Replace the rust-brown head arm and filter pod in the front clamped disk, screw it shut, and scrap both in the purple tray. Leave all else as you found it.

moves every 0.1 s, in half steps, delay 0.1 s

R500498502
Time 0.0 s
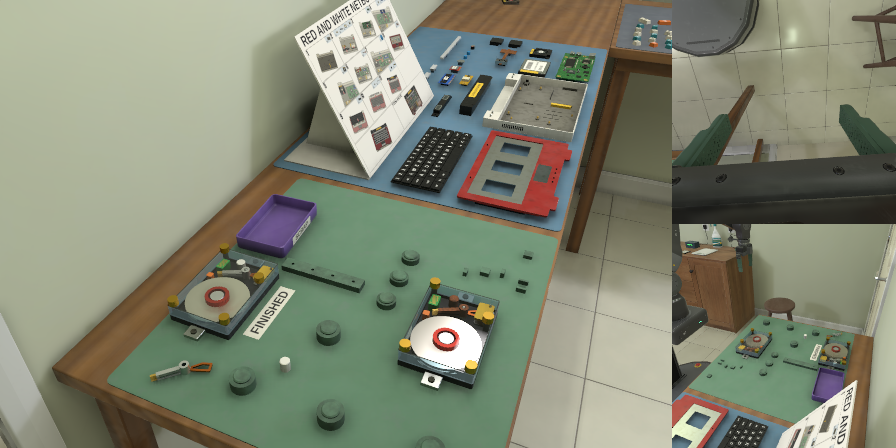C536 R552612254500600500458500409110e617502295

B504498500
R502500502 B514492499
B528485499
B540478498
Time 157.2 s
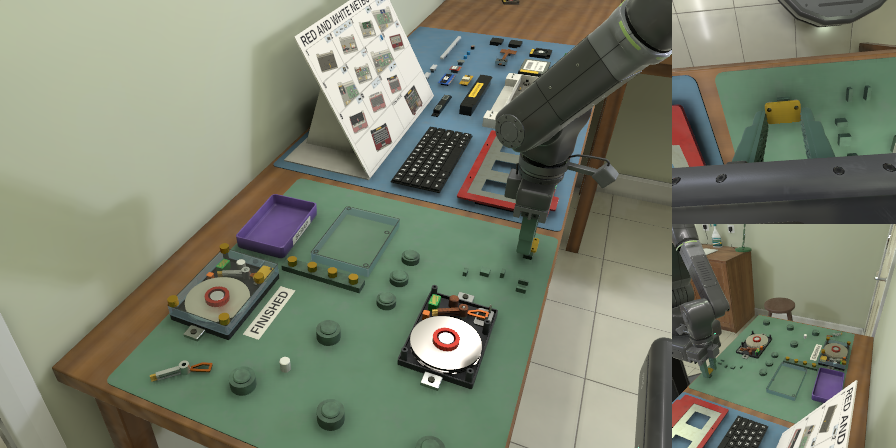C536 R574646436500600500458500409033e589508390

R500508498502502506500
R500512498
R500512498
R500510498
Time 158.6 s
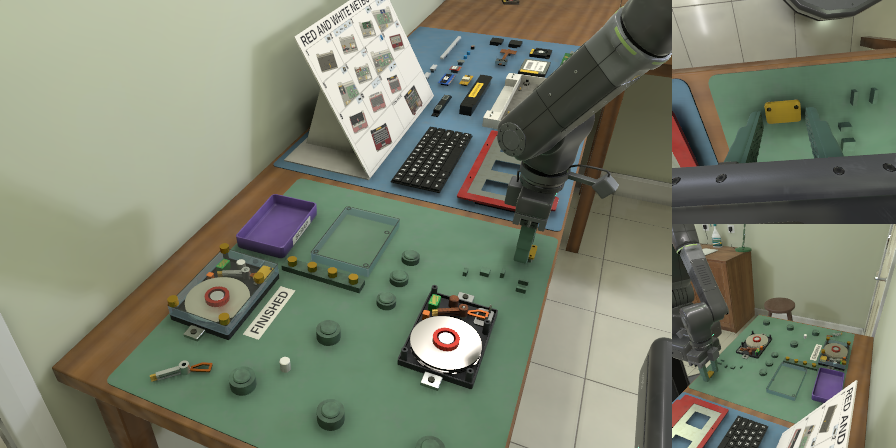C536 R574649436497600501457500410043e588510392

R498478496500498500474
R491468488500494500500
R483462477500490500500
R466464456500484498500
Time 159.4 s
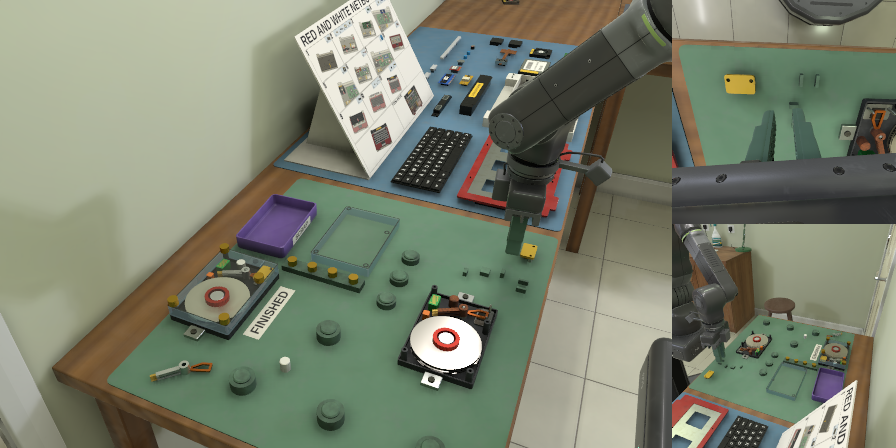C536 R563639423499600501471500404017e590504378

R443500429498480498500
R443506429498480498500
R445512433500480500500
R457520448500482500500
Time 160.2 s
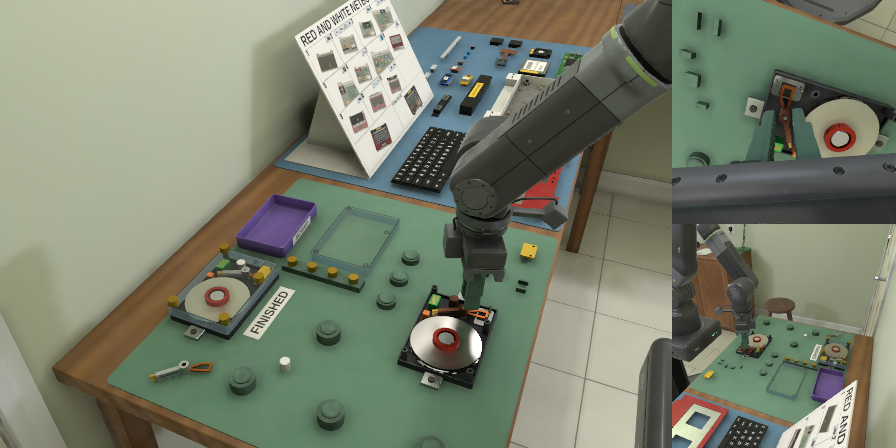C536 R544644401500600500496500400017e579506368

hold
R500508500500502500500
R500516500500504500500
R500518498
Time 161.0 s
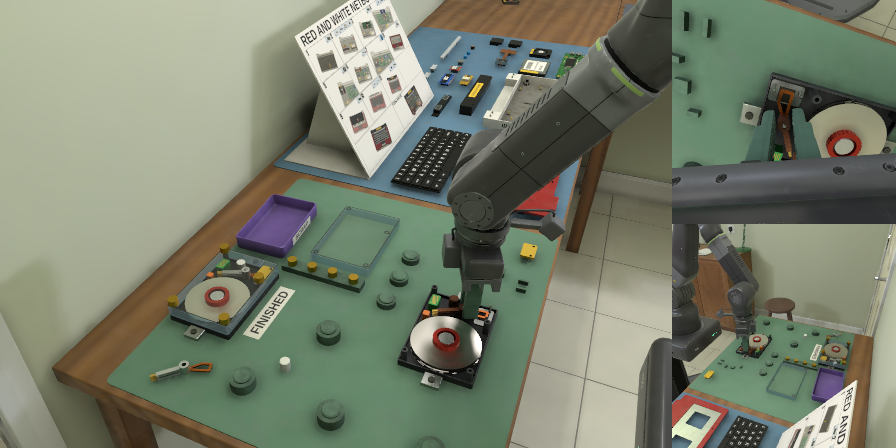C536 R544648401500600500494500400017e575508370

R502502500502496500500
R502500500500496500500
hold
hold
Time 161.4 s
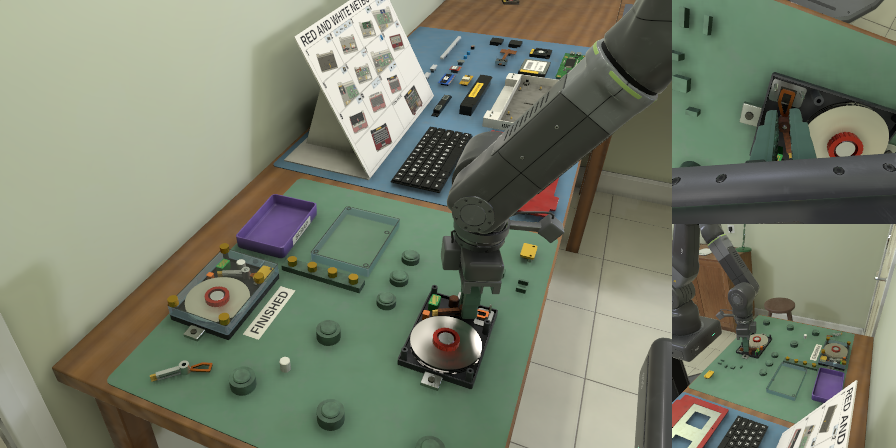C536 R544648401500600500496500400011e575508370

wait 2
R502494498
R502490498
R502484500
R502480500
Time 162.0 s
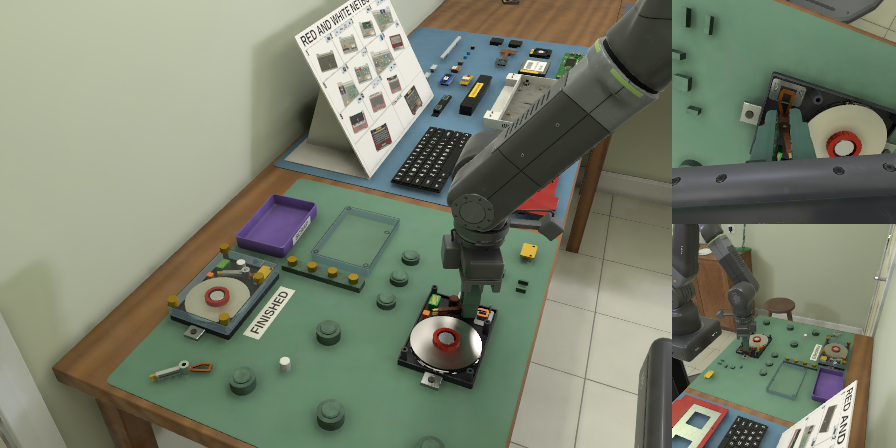C536 R544647401500600500496500400011e576507370

R502474500
R502472500
R503474512
R505480528
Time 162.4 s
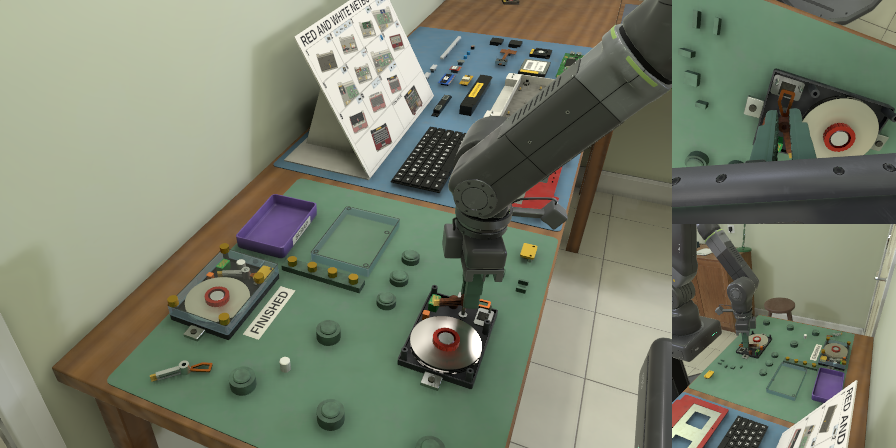C536 R544643401500600500496500400011e580505368

R509486558
R512490582
R517496593
R517500595
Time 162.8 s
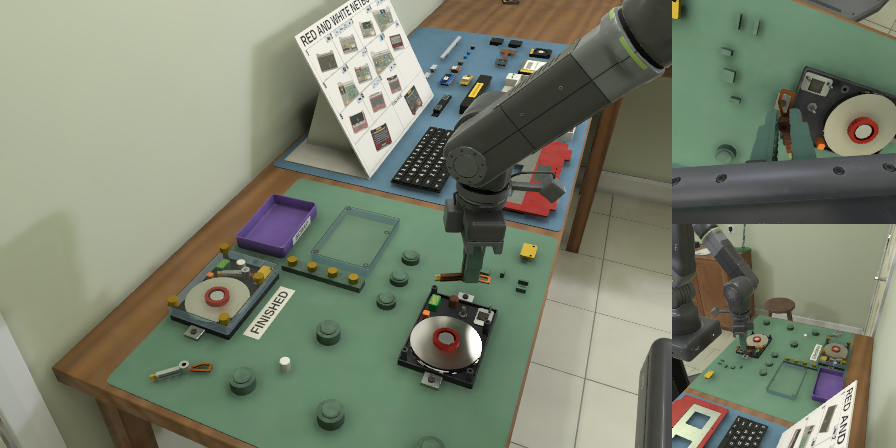C536 R546639414500600499496499400011e582506375

R515506593
R514514589
R511522568
R508526542
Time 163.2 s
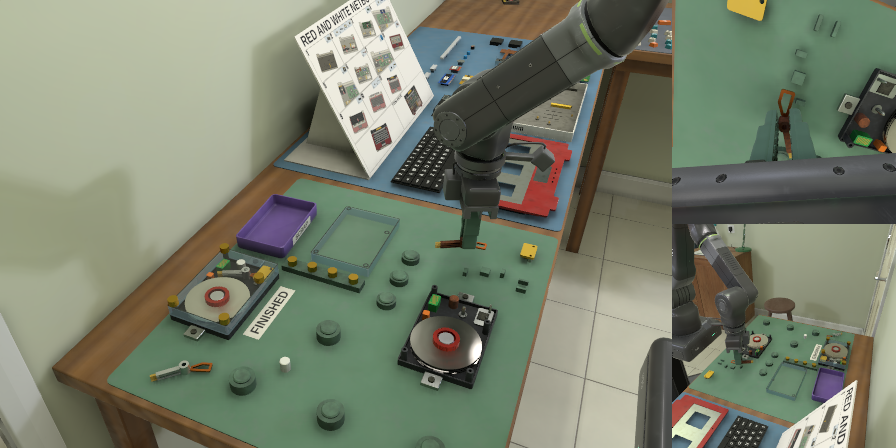C536 R549641432500600499496499400011e580509384

R503522516
R502516504
R500508498
R500506498
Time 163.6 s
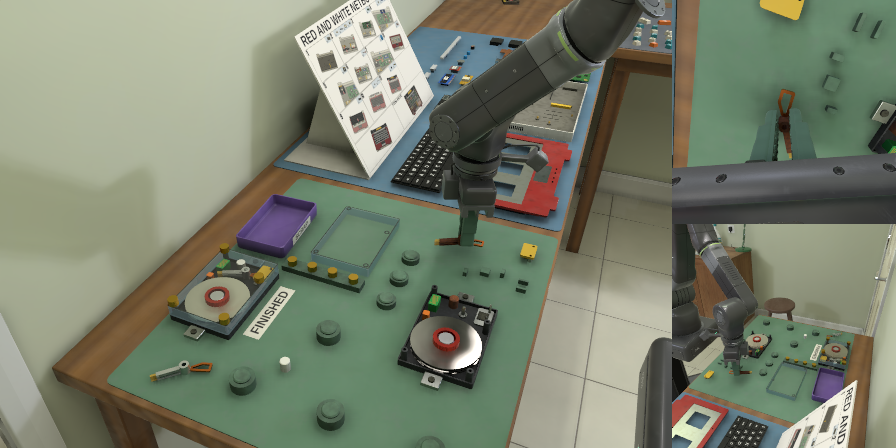C536 R550646438500600500496500400011e578513390

hold
R502500498
hold
hold
hold
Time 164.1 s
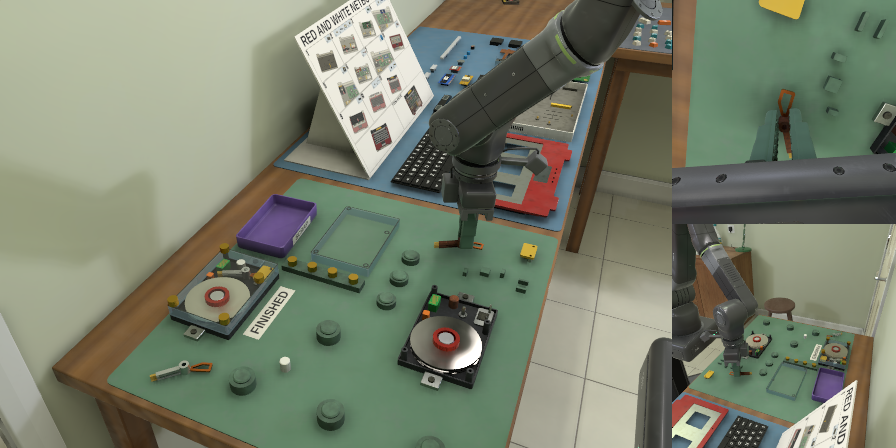C536 R550647438500600500496500400011e577513390

hold
R502498498
R502498496
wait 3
R500502500500502500500
R500508498500504500500
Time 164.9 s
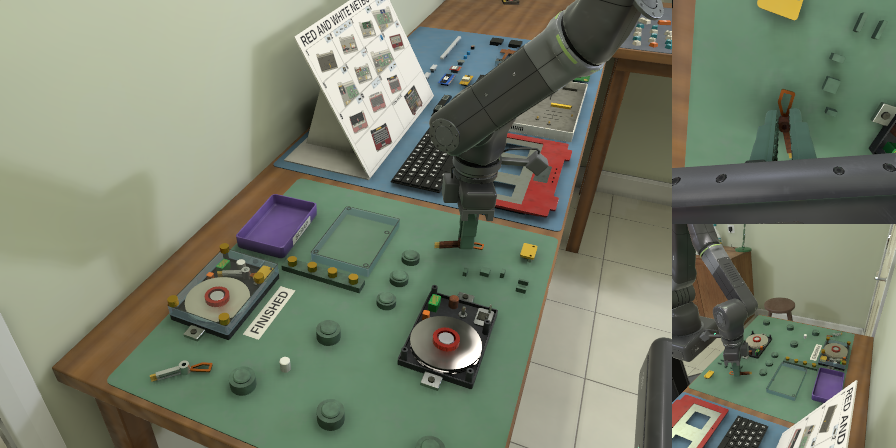C536 R550647437500600500496500400011e577513390

R502512498
R502514498
R502510500
R500506498500500500510
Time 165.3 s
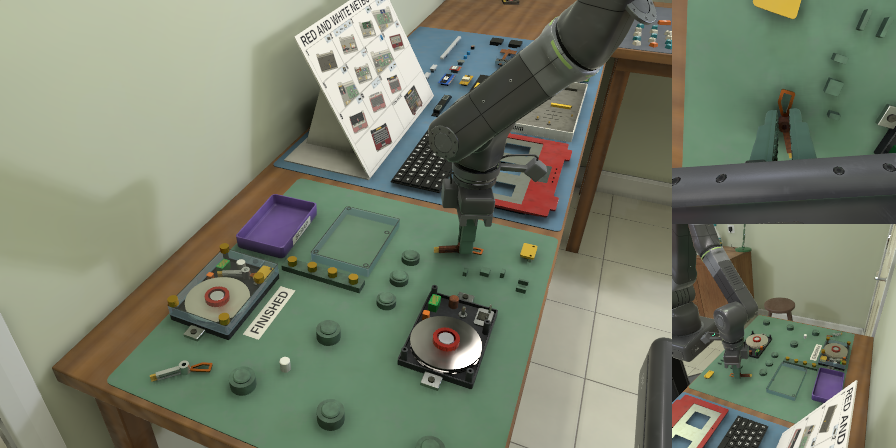C536 R550649437500600500494500400011e576514391

R500502498
hold
R502500498
hold
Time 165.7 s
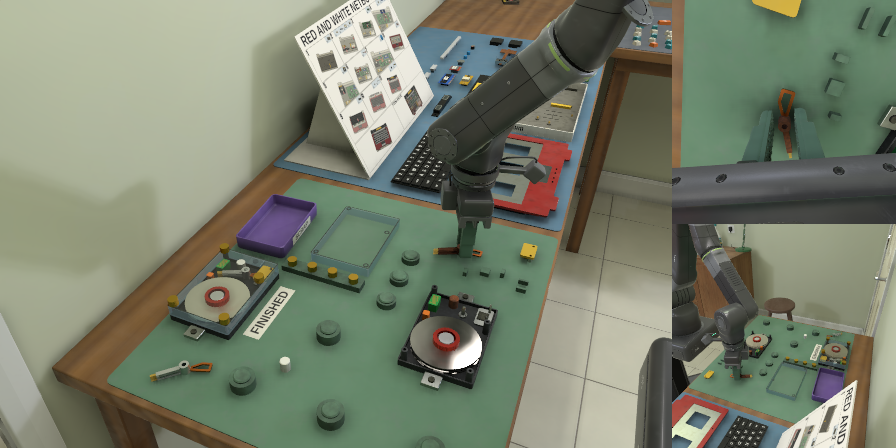C536 R550650437500600500494500400021e575515392

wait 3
R502494500
R502486500
R500480498
R500474496
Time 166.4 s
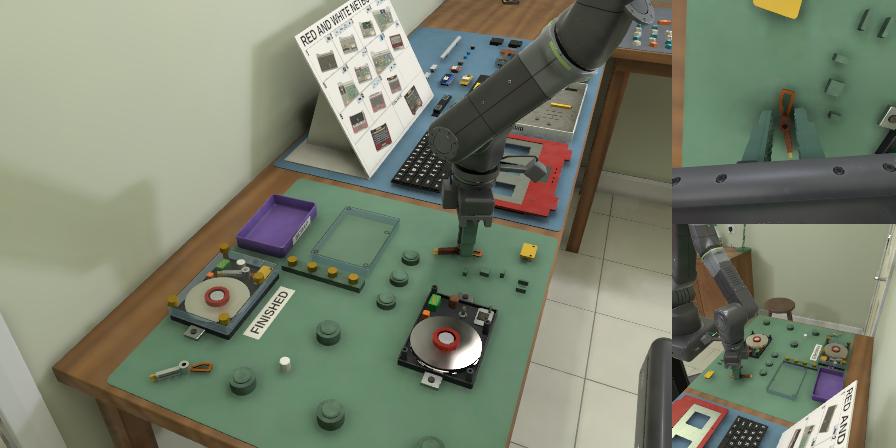C536 R550649438501600500494500400021e576514392

R497466488500506502500
R495462474500514500500
R486466449500520500500
R478476427500522500500
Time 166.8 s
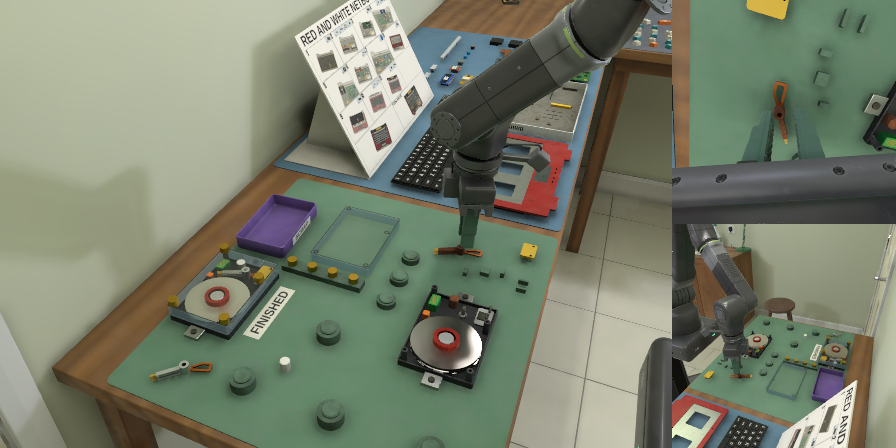C536 R549643435500600500489500401021e579511387

R476486417500522500500
R476494417500522500500
R476504417500522500500
R478510423500522500500
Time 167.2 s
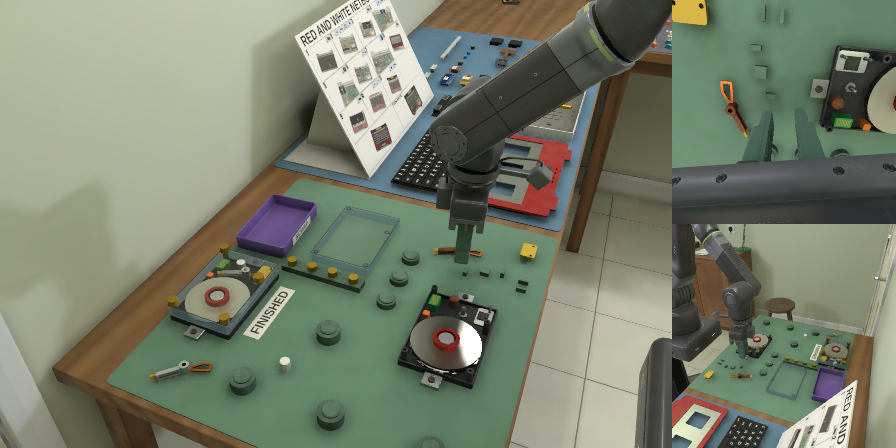C536 R544639419500600500473500404021e580507376

R485518441500520500500
R490520462498518502500
R495514482498510502500
hold
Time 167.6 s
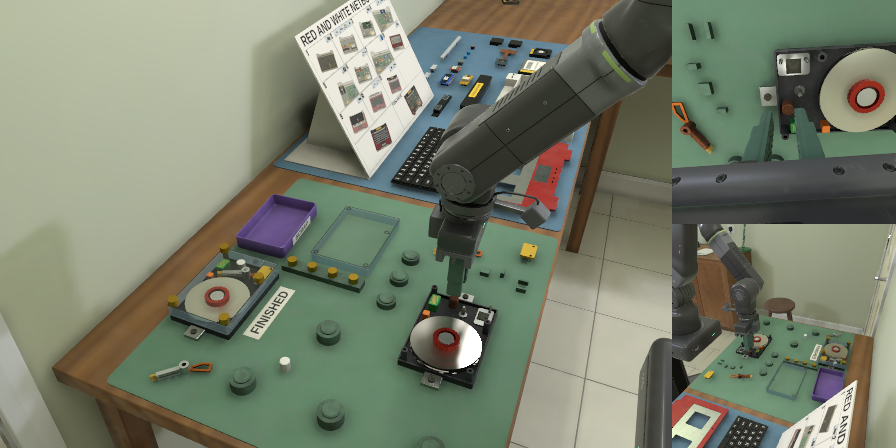C536 R540643406500600500459500409021e577507371

R502500500500500500500
hold
hold
R502506500500502500500
R502514500500506500500
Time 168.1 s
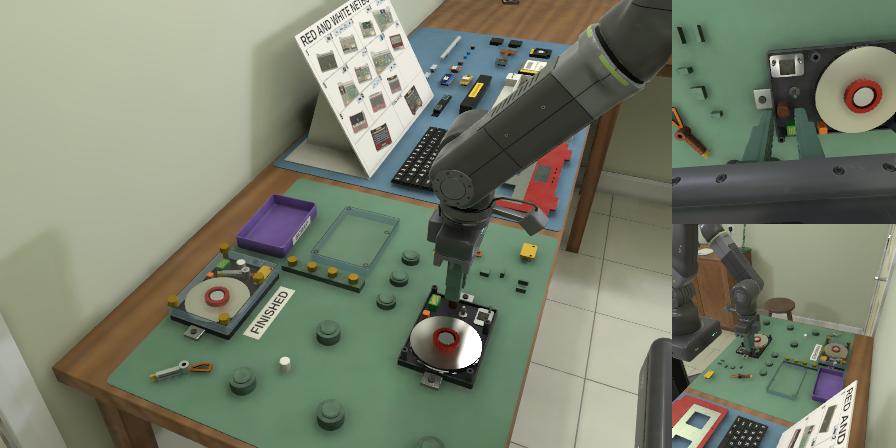C536 R540644406500600500458500409021e577507371

R502520500
R500518500
R500514498
R500508498500500500479
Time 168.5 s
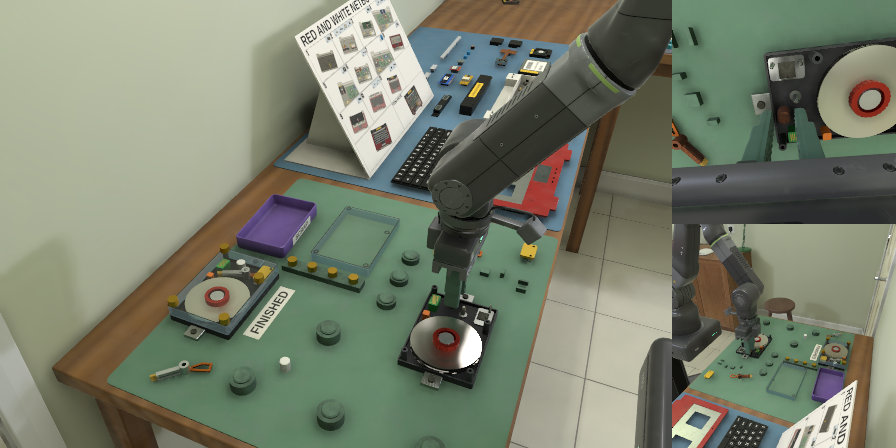C536 R540647406500600500455500410021e574509372

R502504500500496500500
R502502500500494500500
hold
hold
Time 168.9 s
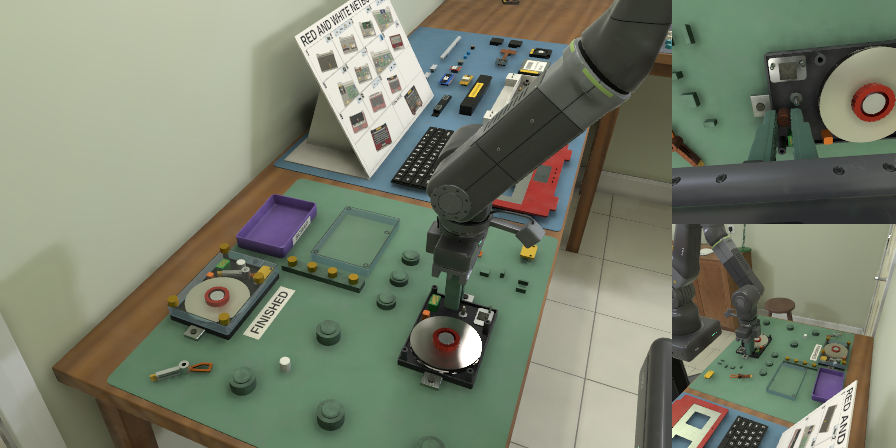C536 R540648406500600500457500409012e573510373

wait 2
R502496498
R502490498
R502482498
R502472498
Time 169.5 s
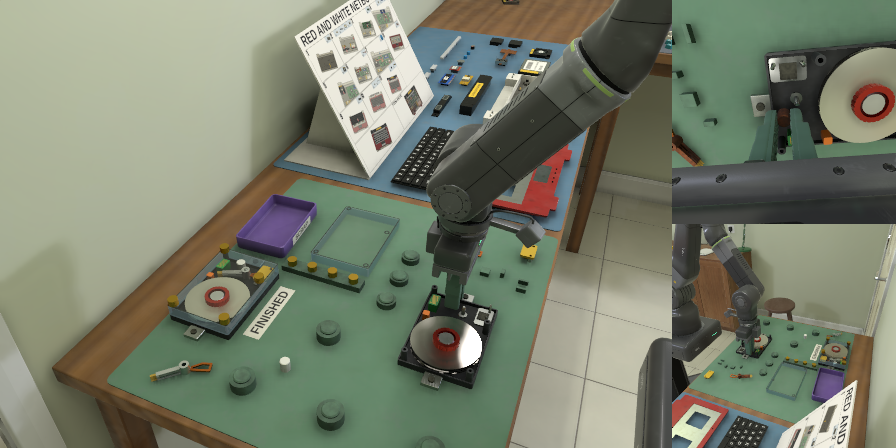C536 R540648406501600500458500409012e573510373

R500474500
R498472500
R488474501
R470478501
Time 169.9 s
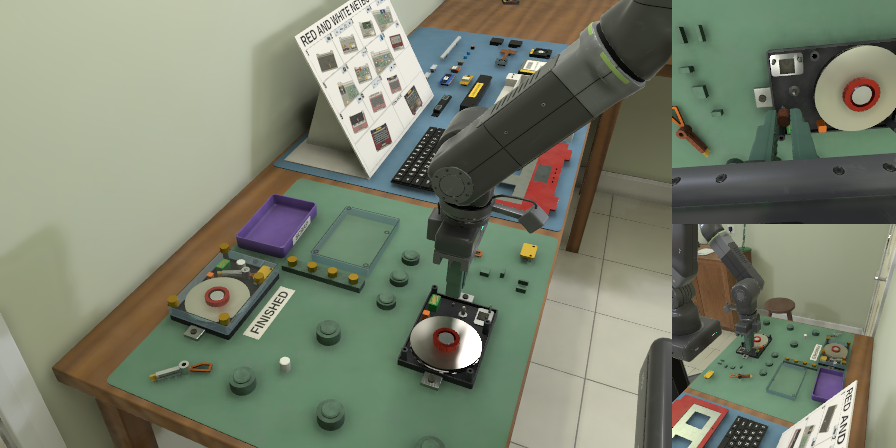C536 R540642406500600500458500409012e577507371

R438484503
R412488504
R400494505
R400498505500500502500
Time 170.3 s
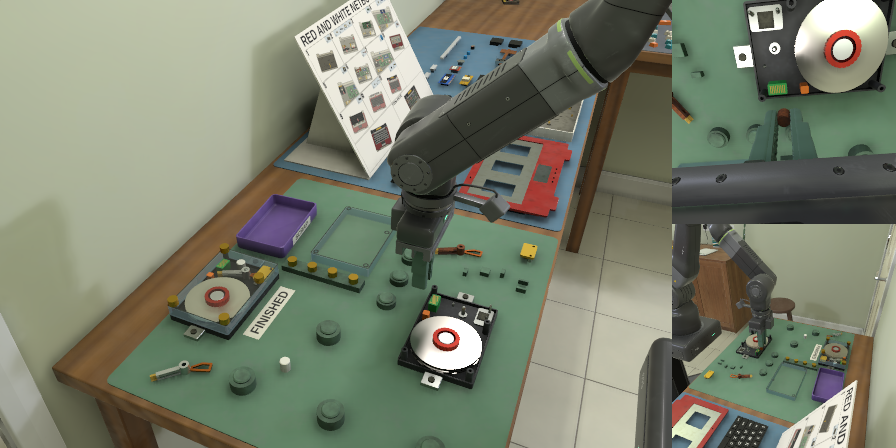C536 R523639407501600500458500409012e571510370

R400500505
R400500505
R400506505
R406514505
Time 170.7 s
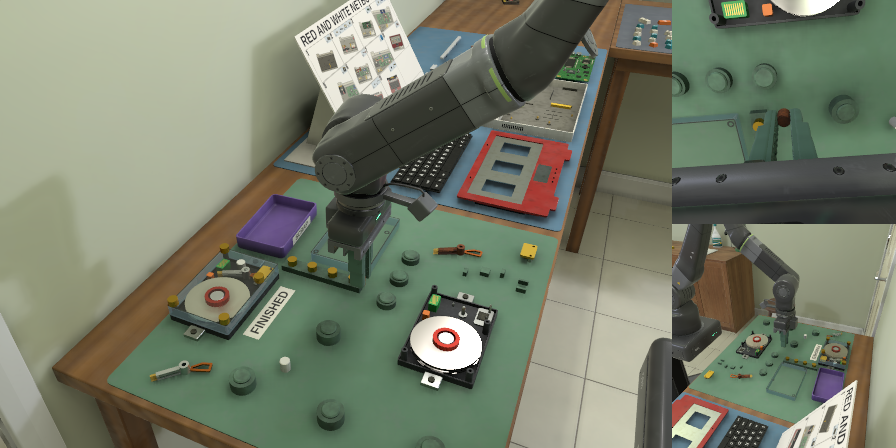C536 R503639408500600500458500409012e561516371

R428524503
R456528502
R482524501
R496516500
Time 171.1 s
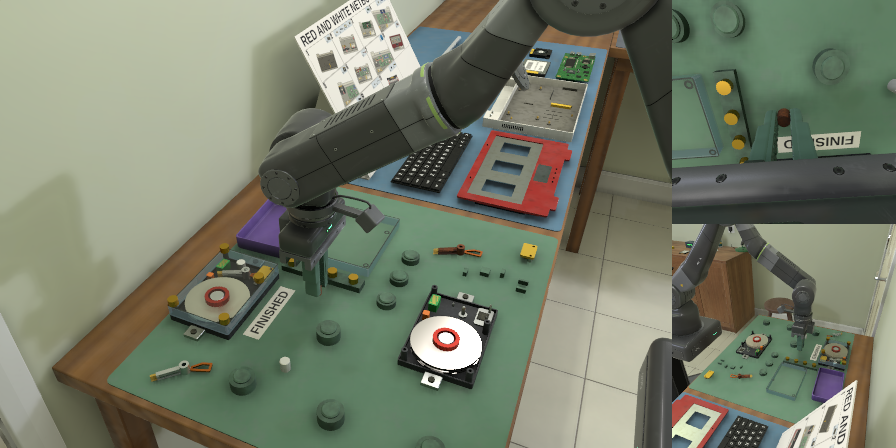C536 R490644408500600500458500409012e550524373

R502506500
hold
hold
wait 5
R502504500
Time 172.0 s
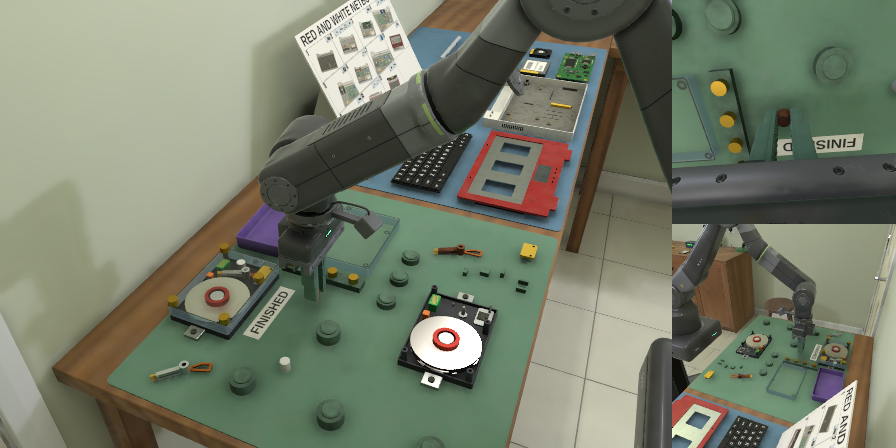C536 R490646409500600500458500409012e549525373

R502508500500500498500
R502512500
R502512500
R502510500
